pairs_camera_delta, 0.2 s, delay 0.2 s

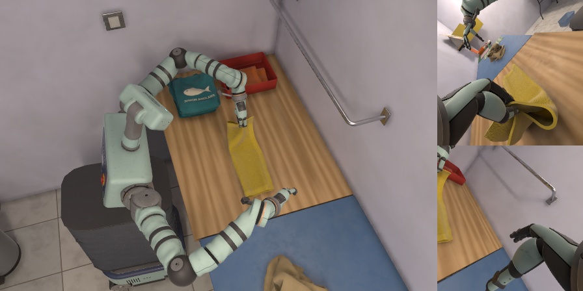R 227 198 1367, 24 37 90, 70 -70 11, 81, tips 12 -11 103, 18 89 104, 3 89 106. L 94 -95 1698, 2 57 82, -31 -78 55, 0, tips 13 -35 103, 16 -48 105, 3 -46 103. Base. Camera 2265, 0 -57 -82

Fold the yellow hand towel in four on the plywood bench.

R: thumb thumb_x=+0 thumb_y=+0 thumb_z=+0 index index_x=+0 index_y=+0 index_z=+0 middle middle_x=+0 middle_y=+0 middle_z=+0 | L: position x=+12 y=+20 z=-38 rotation rx=+4.4 ry=+0.7 rz=+0.3 thumb thumb_x=+3 thumb_y=-18 thumb_z=-9 index index_x=+0 index_y=+14 index_z=-6 middle middle_x=+1 middle_y=+4 middle_z=-2 | base forward=+0 left=+0 turn_left=+0.0
